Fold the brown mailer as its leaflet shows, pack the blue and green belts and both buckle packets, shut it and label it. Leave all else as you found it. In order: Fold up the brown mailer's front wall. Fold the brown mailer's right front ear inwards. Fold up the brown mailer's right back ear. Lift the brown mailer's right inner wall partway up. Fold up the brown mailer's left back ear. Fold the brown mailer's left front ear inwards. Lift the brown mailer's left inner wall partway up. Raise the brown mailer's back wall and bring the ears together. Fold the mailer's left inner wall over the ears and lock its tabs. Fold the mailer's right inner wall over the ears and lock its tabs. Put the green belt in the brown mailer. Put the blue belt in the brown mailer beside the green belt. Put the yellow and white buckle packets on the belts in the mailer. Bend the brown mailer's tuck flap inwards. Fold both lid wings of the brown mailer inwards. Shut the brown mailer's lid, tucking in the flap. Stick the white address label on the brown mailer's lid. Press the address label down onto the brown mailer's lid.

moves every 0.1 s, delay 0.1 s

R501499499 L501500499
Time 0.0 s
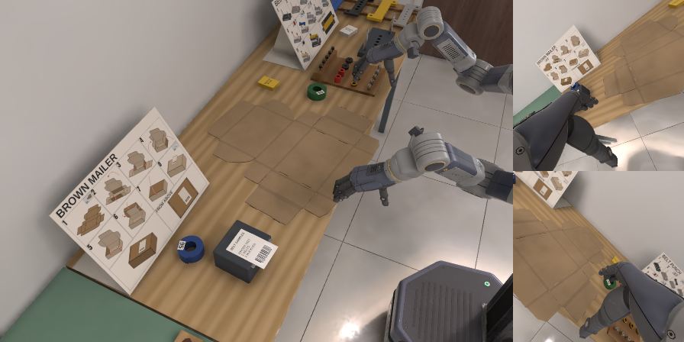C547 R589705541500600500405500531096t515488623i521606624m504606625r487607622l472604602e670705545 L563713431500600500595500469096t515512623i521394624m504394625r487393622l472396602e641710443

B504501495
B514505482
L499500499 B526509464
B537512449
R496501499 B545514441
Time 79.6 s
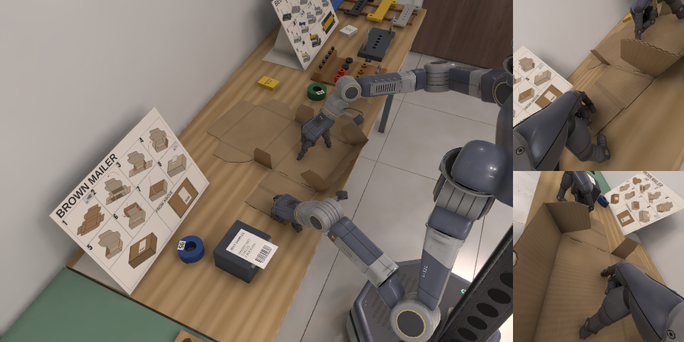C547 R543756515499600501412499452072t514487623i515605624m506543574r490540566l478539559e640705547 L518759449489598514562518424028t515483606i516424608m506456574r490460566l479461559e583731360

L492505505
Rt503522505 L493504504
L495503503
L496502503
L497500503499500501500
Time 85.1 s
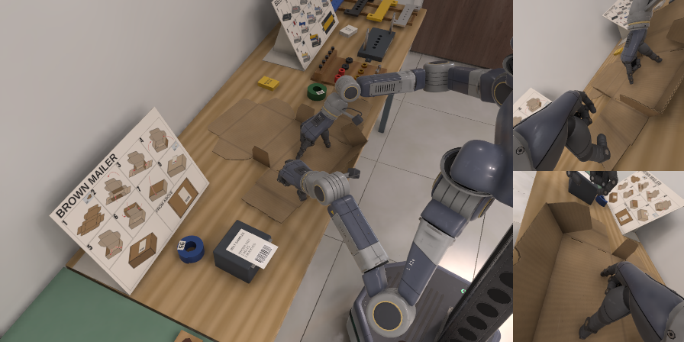C547 R543756515499600501411499454072t515487623i515605624m506543574r490540566l478539559e640705547 L523737459482596523543528414027t516482606i516424608m506456574r490460566l479461559e569723360

hold
L500501501
L500501501
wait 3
Rt498515504
Rt498515503
hold
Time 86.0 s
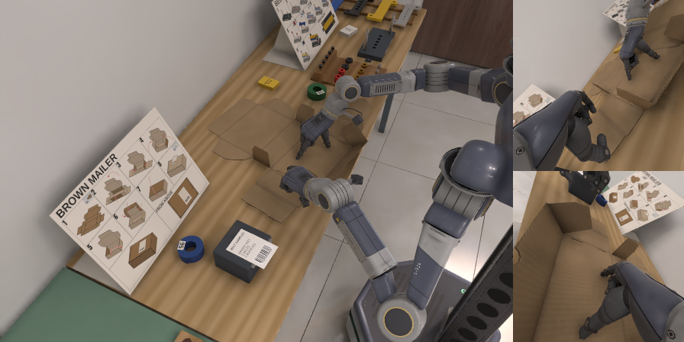C547 R543756515499600501411499454072t515487623i515605624m506543574r490540566l478539559e640705547 L524738457482596523544529415027t516482606i516424608m506456574r490460566l479461559e574725357

hold
Rt497513504
hold
Rt497511504
Rt498511503
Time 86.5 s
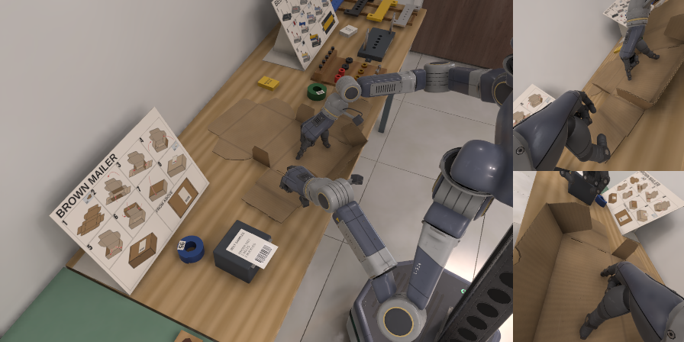C547 R543756515498600500411498454072t515487622i515605624m506543574r490540566l478539559e641706547 L524738457482596523544529415027t516482606i516424608m506456574r490460566l479461559e574725357

Rt496511502
Rt497510502
hold
Rt496512503
hold
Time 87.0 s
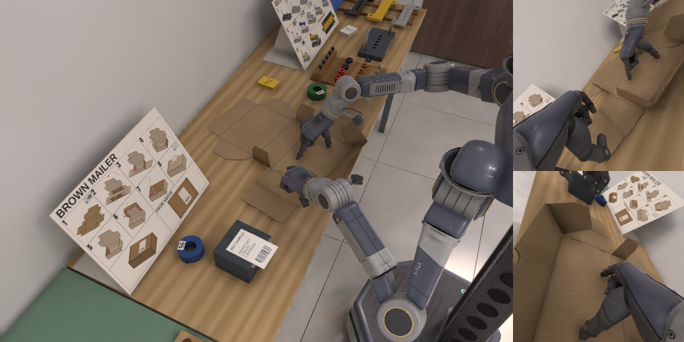C547 R543756515499600500411499454073t515486622i515605624m506543574r490540566l478539559e640705547 L524738457482596523544529415027t516482606i516424608m506456574r490460566l479461559e574725357

hold
Rt497513503
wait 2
Rt497514504
hold
Rt497515504
Rt498515504
hold
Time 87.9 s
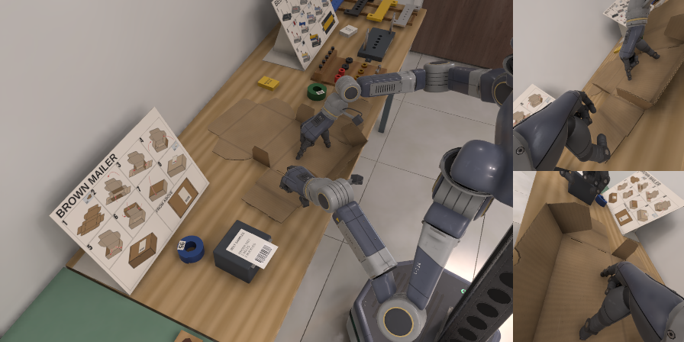C547 R543756515498600500411499454073t514487622i515605624m506543574r490540566l478539559e640705547 L524738457482596523544529415027t516482606i516424608m506456574r490460566l479461559e574725357

hold
Rt498515504
hold
hold
Rt499516504
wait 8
Rt499516503
hold
hold
hold
Rt499517504
Rt500518504
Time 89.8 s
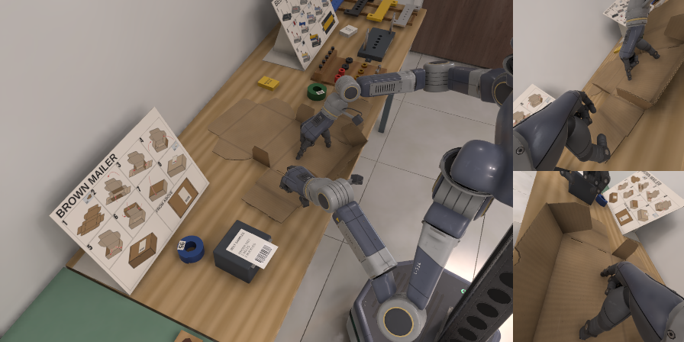C547 R543756515499600501411499453073t515487622i515605624m506543574r490540566l478539559e640705547 L524738457482596523544529415027t516482606i516424608m506456574r490460566l479461559e574725357

hold
Rt500518504
hold
hold
Rt500519505
hold
hold
hold
hold
hold
hold
hold
Rt500517504
hold
hold
hold
hold
hold
hold
Rt500517504
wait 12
Rt500516504
hold
hold
hold
hold
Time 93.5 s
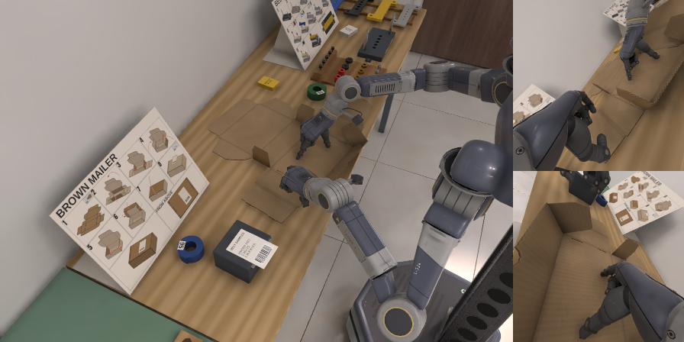C547 R543756515499600501411499453072t515487623i515605624m506543574r490540566l478539559e640705547 L524738457482596523544529415027t516482606i516424608m506456574r490460566l479461559e574725357

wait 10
Rt500515503
hold
hold
hold
Rt500516504
hold
hold
Rt500517504
hold
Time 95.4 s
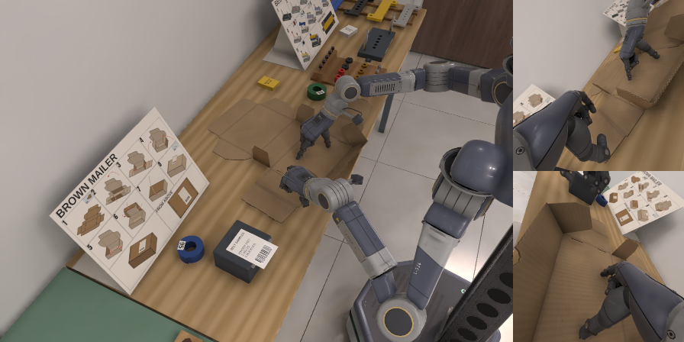C547 R543756515499600501412499453072t515487623i515605624m506543574r490540566l478539559e640705547 L524738457482596523544529415027t516482606i516424608m506456574r490460566l479461559e574725357

hold
hold
hold
Rt500517504
hold
hold
Rt501518504
hold
hold
Rt500518504
hold
hold
hold
hold
Rt500517504
hold
Rt500516504
hold
hold
hold
hold
hold
hold
hold
hold
hold
Ri504486504
hold
hold
hold
Rt500515504
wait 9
Rt500514503
hold
hold
R506521499 L494508496499497498500
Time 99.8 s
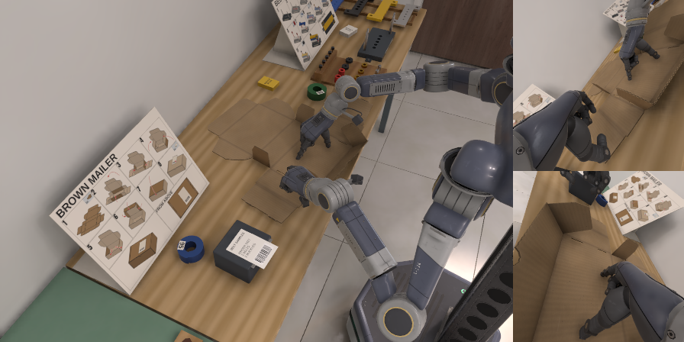C547 R543756515499600501412499453073t515486622i515605624m506543574r490540566l478539559e640705547 L524738457482596523544529415027t516482606i516424608m506456574r490460566l479461559e574725357

R506522499 L489517491498495495500
R506523499t500516504 L485526487497493494500
R506524499 L482531486496492493500
R506525499 L484533490496492495500
Rt501517504 L488531496497494498500
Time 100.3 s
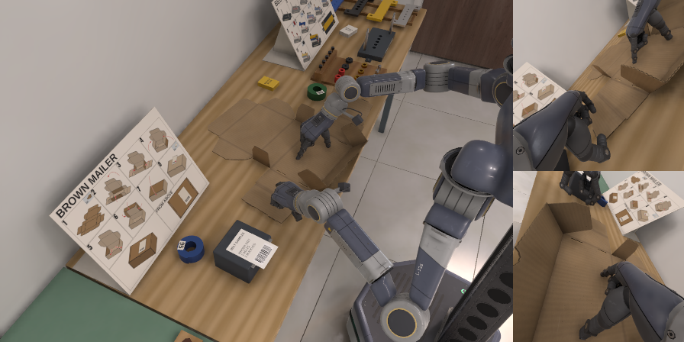C547 R542756515498600501412499453073t515486622i515604624m506543574r490540566l478539559e640705546 L517752450489598516557519420027t516482606i516424608m506456574r490460566l479461559e577727359

L492525500499497499500
L494517502
Rt501518504 L494510504
L494505506
Rt501517504 L493505506t501501500
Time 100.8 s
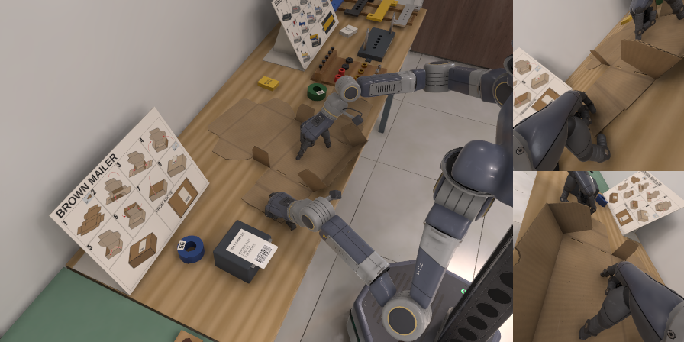C547 R543756515499600501412499453073t515487622i515605624m506543574r490540566l478539559e640705546 L514759451489598515559518421027t515482606i516424608m506456574r490460566l479461559e577729361

Rt501516504 L492504506
Rt501515504 L494503504
Rt501514503 L496502503
L497502503500499501500
L497501503
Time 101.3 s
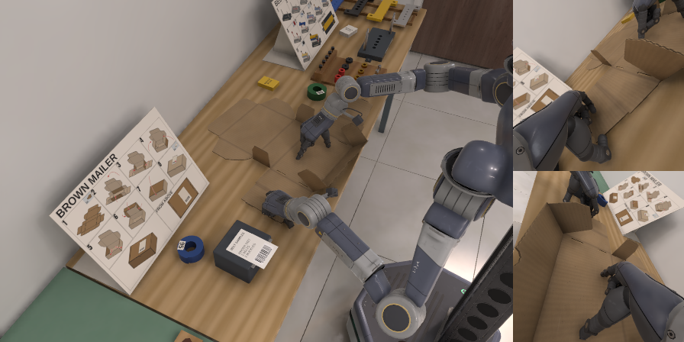C547 R543756515498600501412499453073t514486622i515605624m506543574r490540566l478539559e640705546 L512759452489598514559517422029t517484607i516424608m506456574r490460566l479461559e575729362

Rt501513503 L497500504499500501500t499499500
Ri505487503 L496497504
L497493504499500501500
L497489505497500502500t498497499
L498484507496500504500t498496498e485493501
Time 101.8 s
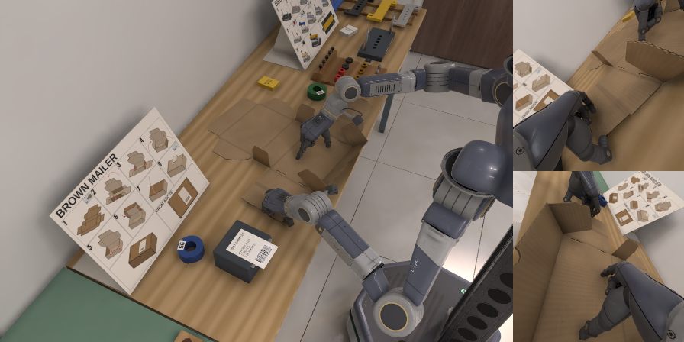C547 R542756515498600501412499453073t515486622i515605624m506543574r490540566l478539559e640705546 L512756452487599510559516421030t517485608i516424608m506456574r490460566l479461559e573728363

L500479509495500505500e483492502
Rt501512504 L503475511493500506500t498495497
L505472514492500506500t498495497
L507470518491500507500t498495497
Ri506487504 L510471521491500507500t499495497
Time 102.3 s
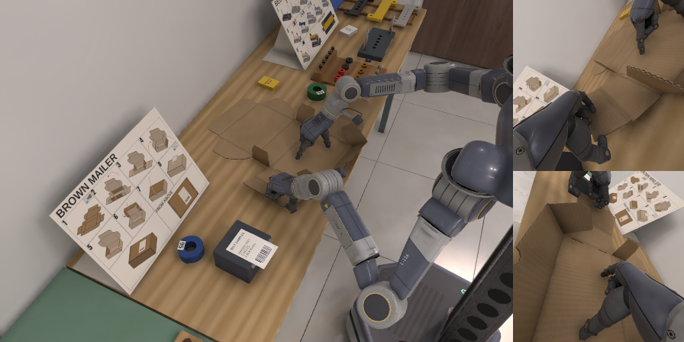C547 R542756515498600501411499454073t515486622i514605624m506543574r490540566l478539559e640706546 L514745455478598499558512420029t516484607i516424608m506456574r490460566l479461559e565724365

L512474523492500507500
Rt501513503 L512478522492501507500
L507487516495500504500
Rt502513503
Ri507487504
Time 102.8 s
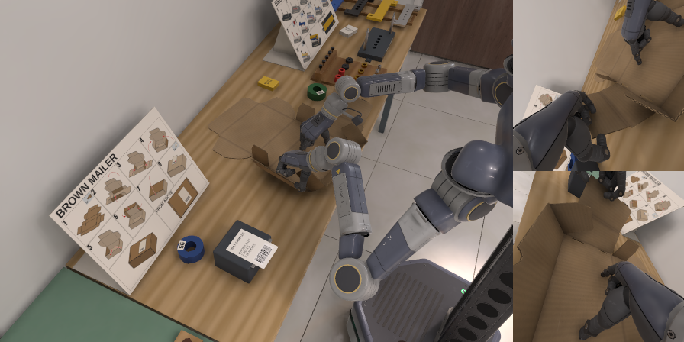C547 R542756515498600501411499454073t515486622i514605624m506543574r490540566l478539559e640705546 L520734462468594486557507418027t515482606i516424608m506456574r490460566l479461559e550718377

Rt501512503 L497500504t500498498
hold
Lt500498498
hold
hold
Lt500498499
Ri507486504
Rt501511503 Lt500499499
Ri508486504
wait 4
Rt500511503 Lt501498499
hold
hold
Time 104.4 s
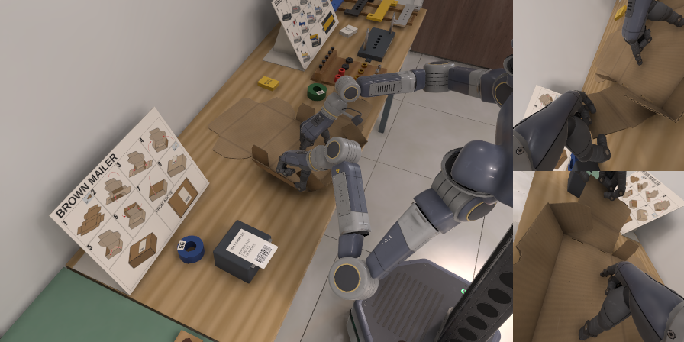C547 R542756516498600501411499454073t515486622i515604624m506543574r490540566l478539559e640705546 L519733462468594486557508418028t516483606i516424608m506456574r490460566l479461559e550718377

hold
Rt500510503
Lt499498499
hold
Rt499510502
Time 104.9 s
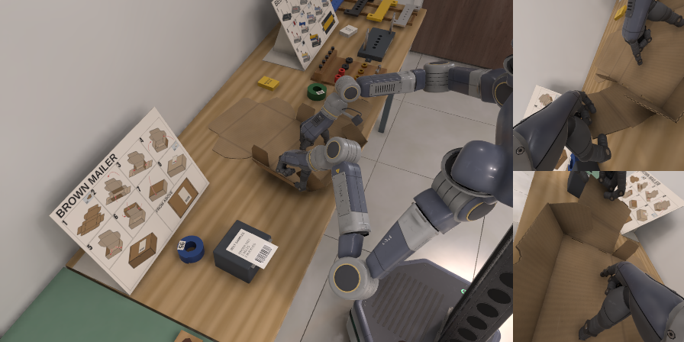C547 R542756515498600501411499454073t515486622i516604624m506543574r490540566l478539559e640705546 L519733462468594486557508418028t517483607i516424608m506456574r490460566l479461559e550718377

hold
hold
Ri506487503
Rt499509502
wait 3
Rt499508502i506486504
hold
hold
Lt499498498
hold
hold
Rt499508502
hold
hold
Rt499507501
hold
hold
Rt498507501
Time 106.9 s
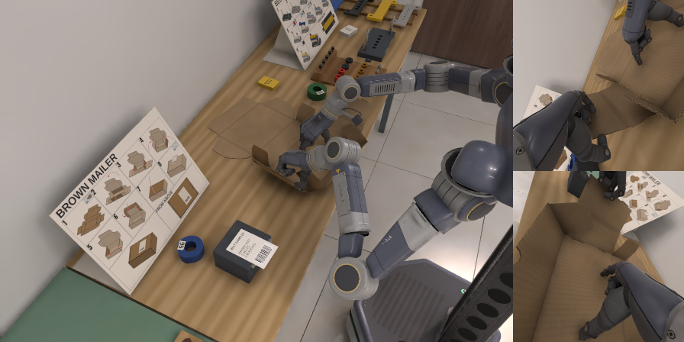C547 R542756516499600501411499454074t515486622i515605624m506543574r490540566l478539559e640705546 L519734463468594486557508418028t516483606i516424608m506456574r490460566l479461559e550718377

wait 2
Lt499498499
hold
R507524498 L498502500500501500500e500498495
R507523498 L500506491502502498500e511503483
R507522498 L500514483507504496500e532517473
R507521498i505486504 L497523480515508493500t500501500e564536472
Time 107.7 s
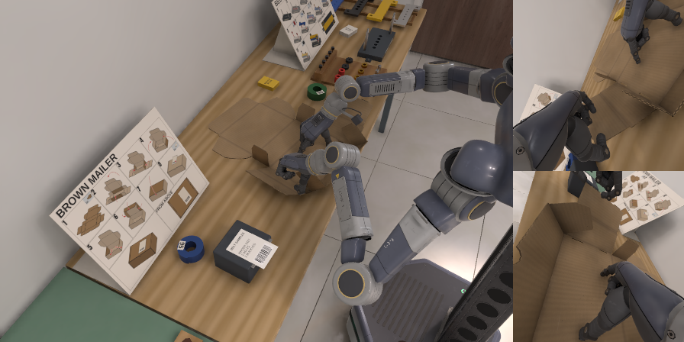C547 R542756516499600501411499454074t515485621i516605624m506543574r490540566l478539559e640705546 L519736460469595490555509417026t515481606i516424608m506456574r490460566l479461559e552718373

L494529480522510491500t501502501e581542481
R507520498 L491531481523509491500e575533495
L489536484515501494500e554524510
R506520498 L488540490504494496500e532516515
L489529499499494497500e508508511
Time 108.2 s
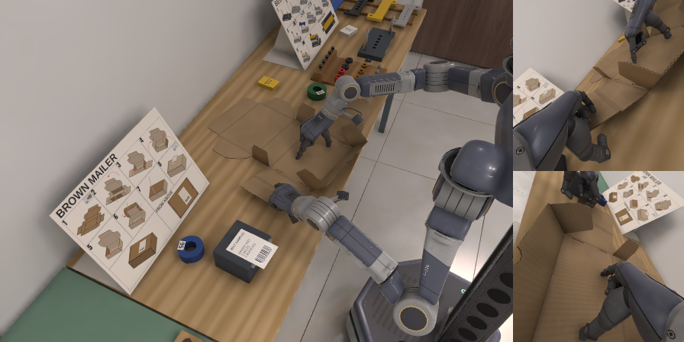C547 R542756516499600501411499454074t515486622i516605624m506543574r490540566l478539559e640705547 L515755451484596523552528419028t516483607i516424608m506456574r490460566l479461559e590737369

L488513506
L487504510499499499500
L487500511499500500500
L490492511501502502500
L494483510502504503500
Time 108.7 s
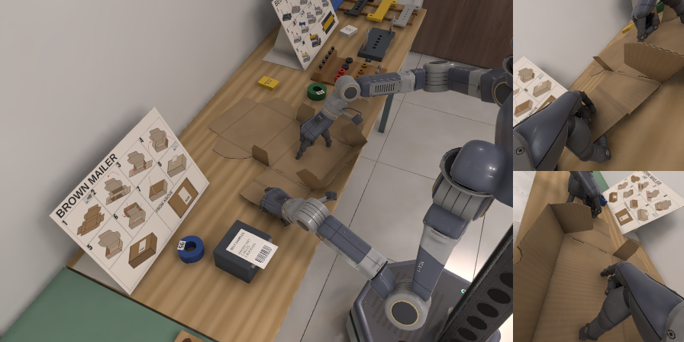C547 R542756515499600501411499454074t515486621i516605624m506543574r490540566l478539559e640705547 L509757456484596522553528420028t516483607i516424607m506456574r490460566l479461559e582736370

L501474510501506503500
L507468511500507503500
L512466514499508502500
L515467518498508501500
L518469522497508501500e469482501
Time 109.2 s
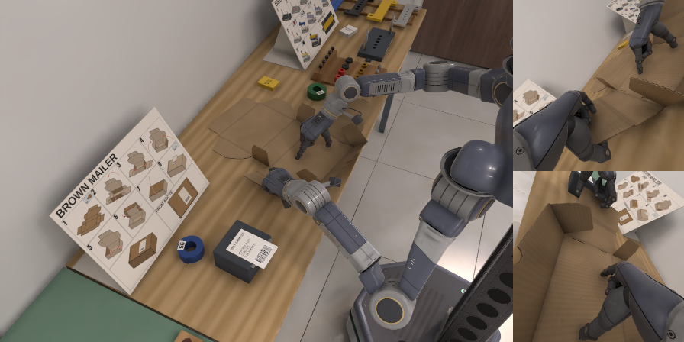C547 R542756515499600501411499454074t515486621i516605624m506543574r490540566l478539559e640705547 L514740463483596524540529413028t516483607i516424608m506456574r490460566l479461559e570730369

L521472525497509501500e468482504
L524477528497509501500e471485510
Rt497507502 L527481531498509501500t500499499e473487516
L527487532498509501500e476488519
L527493531497508501500e478490522
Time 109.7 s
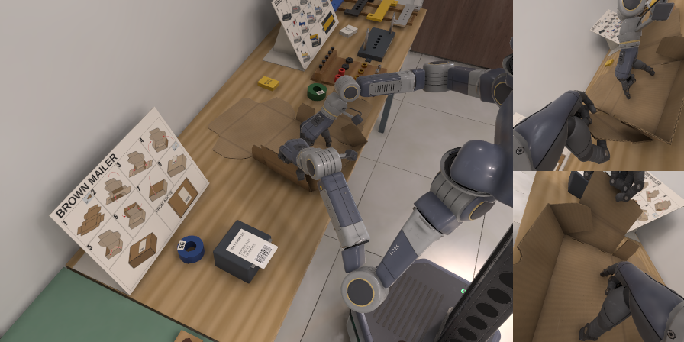C547 R542756515498600500411499454074t515485621i515604624m506543574r490540566l478539559e640705546 L527728477484596522524525406028t514483607i516424608m506456574r490460566l479461559e554722375

Ri504487503 L525498530497507500500e482492523
L523501528498507500500t504499498e486494522
L518502523499505500500m500501500
Rt498508501 L511502514500503500500t507498498
L495498496502498499500t509497497m500502499
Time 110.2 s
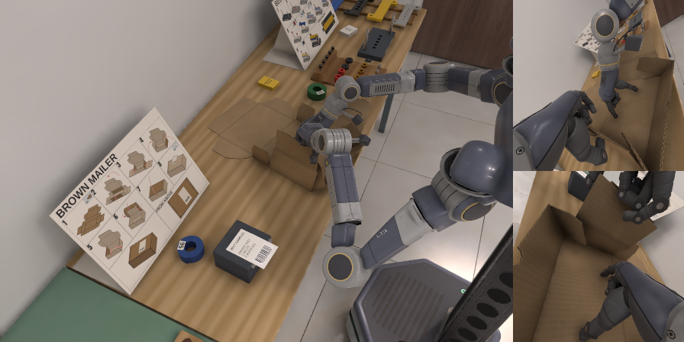C547 R542756515498600500411499454074t514485622i515604624m506543574r490540566l478539559e640706546 L538729489485597519512521403030t511485608i516424608m506455575r490460566l479461559e548719385

L480495478503493498500t510496497
Rt497508502i505487504 L471498467504490498500t509496496
L469504463504489498500t508497496e523510472
L472510464503489498500e526511474
Rt498508502 L476514468503490498500
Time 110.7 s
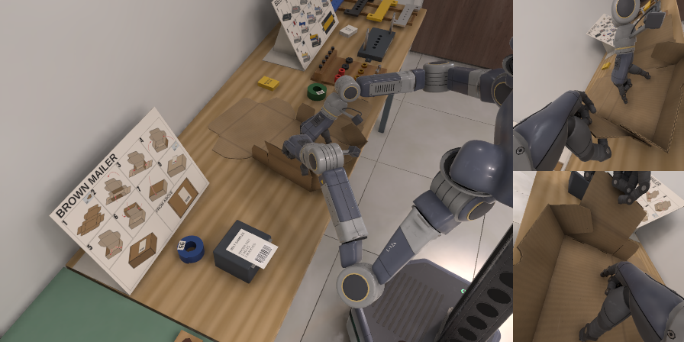C547 R542756515498600500411499454074t514485621i515604624m506543574r490540566l478539559e640706547 L524730474484596522527526407026t519481606i516424608m506456574r490460566l479461559e557723373

L483516472502492498500
L490516474501493499500t502501498
L499516474501494499500t501502499
L505514476501495499500t500503499m500501499
L504509485t499504500
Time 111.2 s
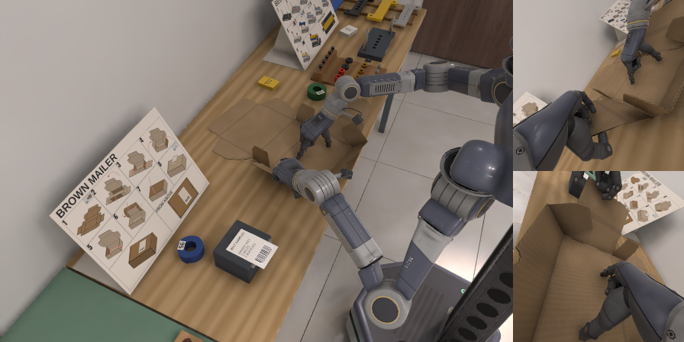C547 R542756515499600500412499453074t514485622i516604624m506543574r490540566l478539559e640706546 L520738460483596524538529412024t520480605i516424608m506457574r490460566l479461559e574731367

Lt497503500
L499501500t497502501m500499500
Lt497501501m500499501
hold
hold
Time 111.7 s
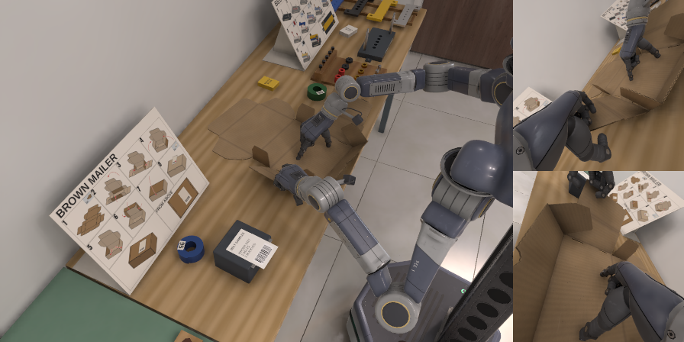C547 R543756515499600500412499453074t514485622i516604624m506543574r490540566l478539559e640705546 L520738458483596524539529412027t516482607i516424608m506456574r490460566l479461559e576732366

Rt499507501
Ri503487503
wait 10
Ri503486504
Rt500507502
hold
hold
Ri503487503
hold
hold
hold
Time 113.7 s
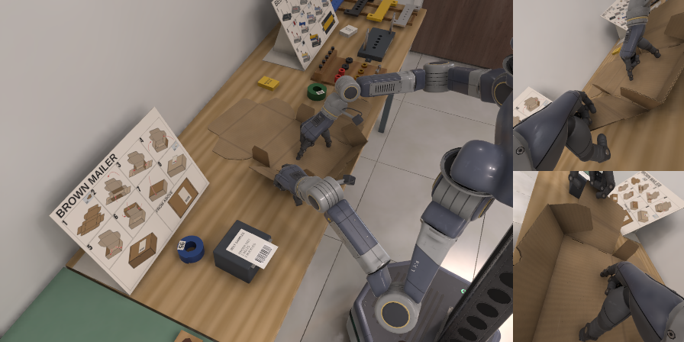C547 R543756515498600500412499453074t514485622i515604624m506543574r490540566l478539559e640706546 L520738458483596524539529412027t516482607i516424608m506456574r490460566l479461559e576732366

hold
Ri502487503
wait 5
Ri503487504
Rt501507502
hold
hold
Ri504488503
hold
hold
Rt501507501
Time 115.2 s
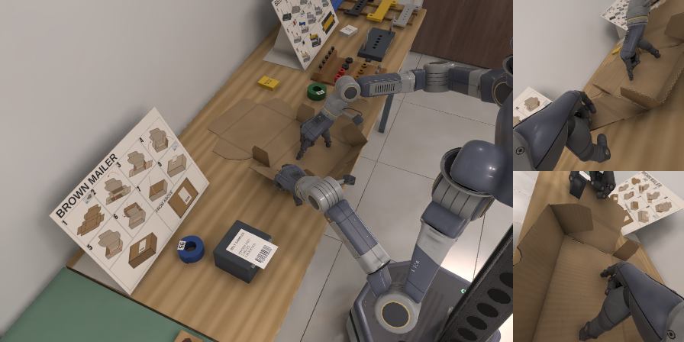C547 R543756515498600500412499453074t515485622i515604624m506543574r490540566l478539559e640706546 L520738458483596524539529412027t516482607i516424608m506456574r490460566l479461559e576732366

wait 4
Rt501507502
hold
hold
Ri503487503
hold
hold
hold
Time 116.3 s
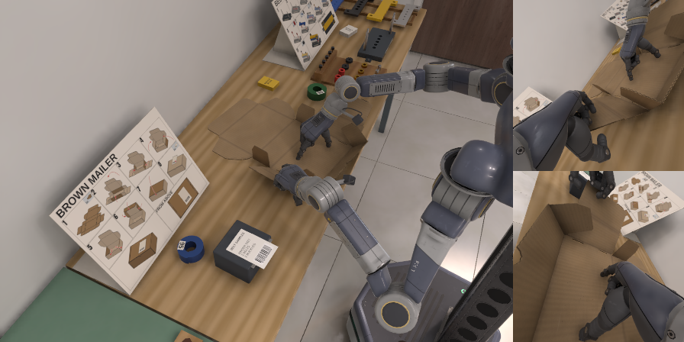C547 R542756515498600500412499452074t515485622i515604624m506543574r490540566l478539559e640706546 L520738458483596524539529412027t516482607i516424608m506456574r490460566l479461559e576732366

hold
hold
hold
hold
hold
hold
hold
hold
Rt502507502
hold
hold
hold
hold
hold
hold
hold
hold
hold
hold
hold
hold
hold
Rt501506501
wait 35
Ri502487504
hold
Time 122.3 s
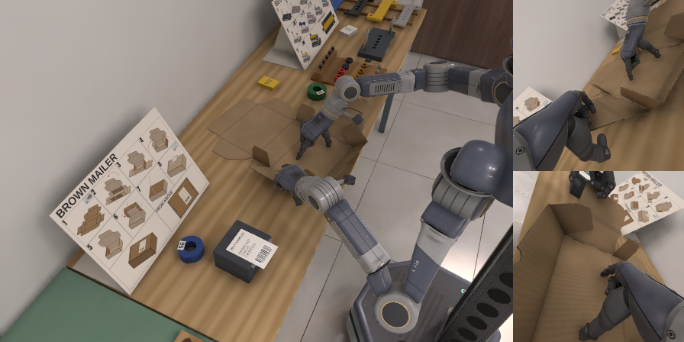C547 R543756515499600500412499452074t515485622i515605624m506543574r490540566l478539559e640705546 L520738458483596524539529412027t516482607i516424608m506456574r490460566l479461559e576732366

hold
Ri503487503
hold
hold
hold
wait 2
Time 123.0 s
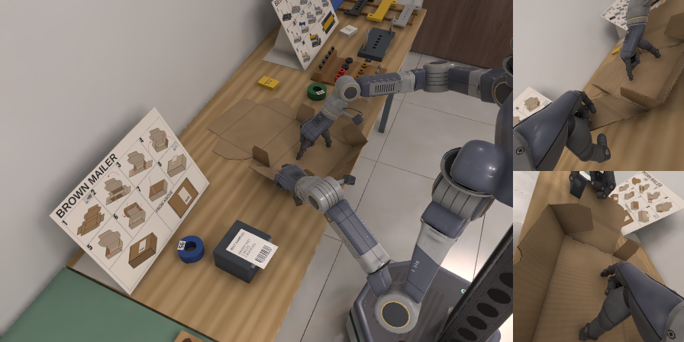C547 R543756515499600500412499452074t515485621i515605624m506543574r490540566l478539559e640705546 L520738458483596524539529412027t516482607i516424608m506456574r490460566l479461559e576732366

hold
hold
hold
Rt502507501
hold
hold
hold
Rt502507502
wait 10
Ri504487504
hold
hold
Ri503487503
L500498501t501495500i501505500
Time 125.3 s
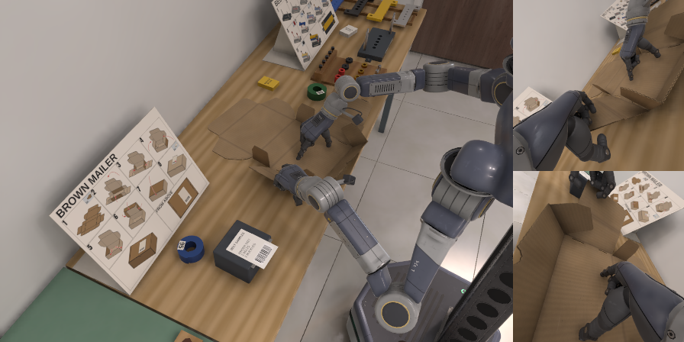C547 R543756515499600500412499452074t515485621i516604624m506543574r490540566l478539559e640705546 L520738458483596523539529412027t516482607i516424608m506456574r490460566l479461559e576732366

L500487501
L499474503500501500500i501505500e477485495
L497465510499507501500i500505500
L495463518498513502500i500505500
L492472529497520503500
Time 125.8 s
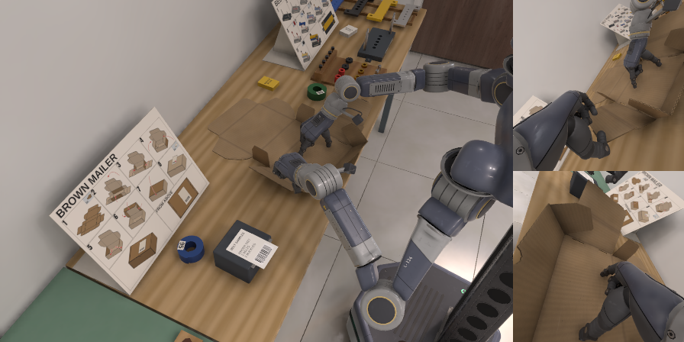C547 R543756515499600500412499452074t515485621i516605624m506543574r490540566l478539559e640705546 L520726461483596524532528410019t517477607i517431608m506456574r490460566l479461559e566725365

L489484537497526504500t500497499
L486491541497528504500t500496499
L484497543496527504500t500498499i500502499
Rt501507501 L479509544496524504500t501493498i502508497m500500497r500499498l500500498
L474520544497520505500t500499500i500503499m500500499r500499500l500500501
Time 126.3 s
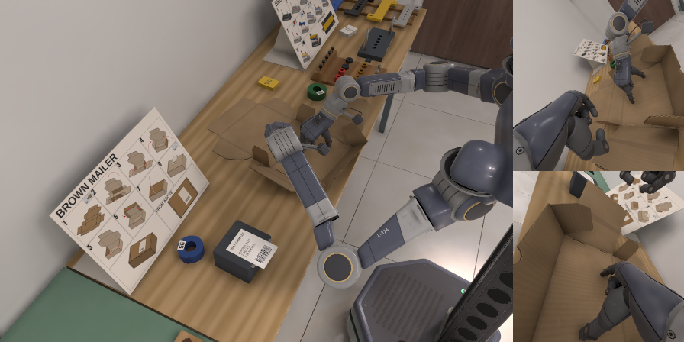C547 R543756515499600500412499452074t515485621i516605624m506543574r490540566l478539559e640705546 L511720484489597523480521404012t517473605i518435607m506457574r490460566l479461559e539706385

L471527542497517505500t501493498i501506498m500500498r500499498l500500499
L471530539496515504500t500502501i499495502m500500502r500500501l500500501e488482552
Rt501507502 L474531534496513504500t500502501
L478532527497510504500
L487530516499506502500
